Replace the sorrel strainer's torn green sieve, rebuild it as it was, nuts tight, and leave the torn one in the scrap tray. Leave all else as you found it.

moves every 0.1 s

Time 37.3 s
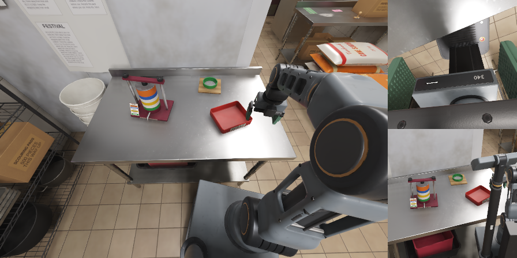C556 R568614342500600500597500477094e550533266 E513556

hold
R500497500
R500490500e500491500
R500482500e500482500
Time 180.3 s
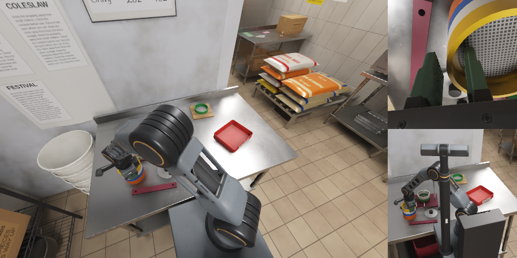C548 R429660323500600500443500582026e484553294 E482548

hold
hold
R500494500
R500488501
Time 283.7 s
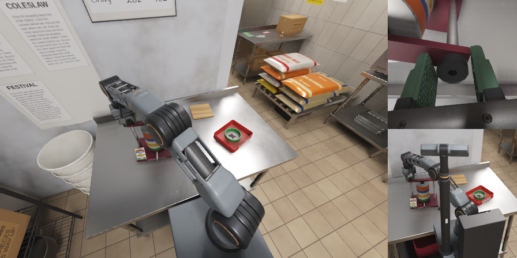C548 R422625374500600500415500447039e482568316 E482548

hold
R501500500500500500500
R500501500500500500461
R500500500
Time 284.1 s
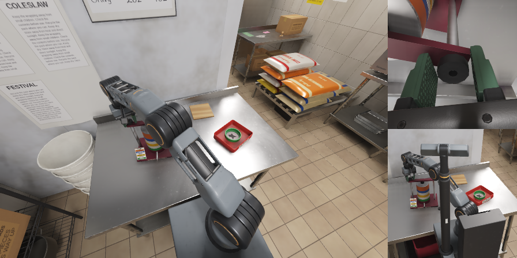C548 R422625374500600500417500445039e483568316 E482548

hold
hold
hold
hold
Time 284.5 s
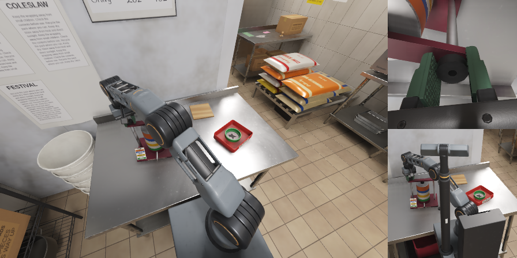C548 R422625374500600500417500445030e483567316 E482548

R500500501500507500500
R500500501500519499500
R500500501500533499500
R500500501500546500500
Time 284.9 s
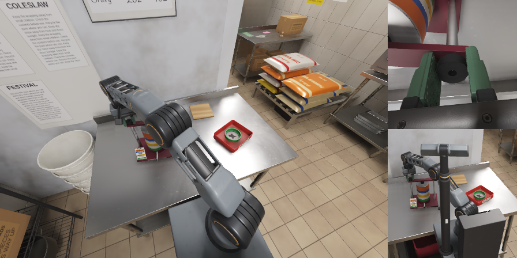C548 R422625374500600500405500469030e483568316 E482548

R500500501500553500500
R500500501500556500500
R501500501500556500500
R501500500499556500500
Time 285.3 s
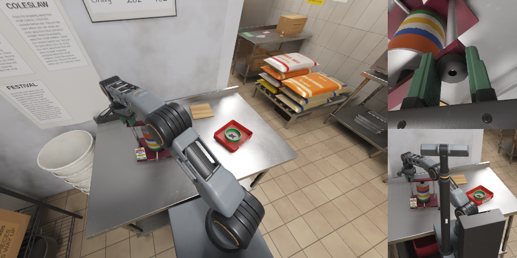C548 R422625374500600500412500547030e483568316 E482548

R501500500499555500500
R501500500499555500500
R501500500500556500500
R501500500499556500500
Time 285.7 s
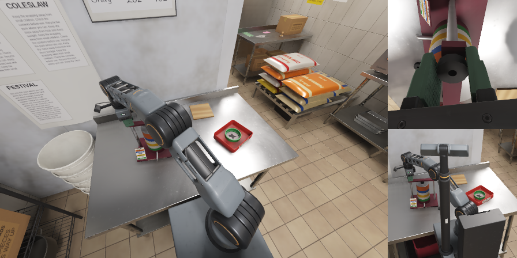C548 R422625374500600500474499597030e483567315 E482548

R501501500499556500500
R501501500499556500500
R501501500499556500500
R501501500499556500500
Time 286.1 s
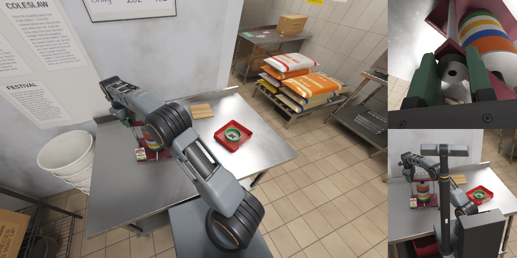C548 R421625374500600501554500584030e483568316 E482548

R501501500499555500500
R501501500499556500500
R501501499499555500500
R501501499499556501500
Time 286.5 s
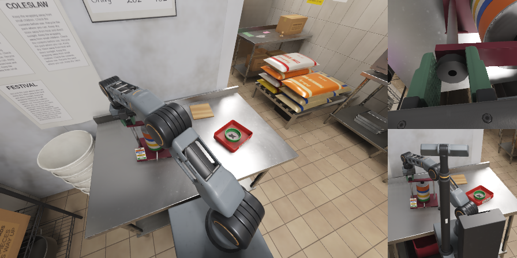C548 R422625374500600501599499517030e483568316 E482548

R501501499499556501500
R501501499499556501500
R501501500499555501500
R500501500499555501500
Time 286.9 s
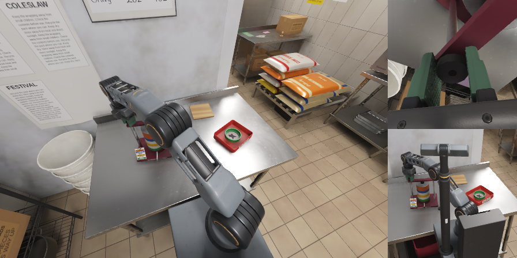C548 R422625374500600500579500439030e483568316 E482548

R500501500499555500500
R500501500500555500500
R500501500500555500500
R500501500500556500500
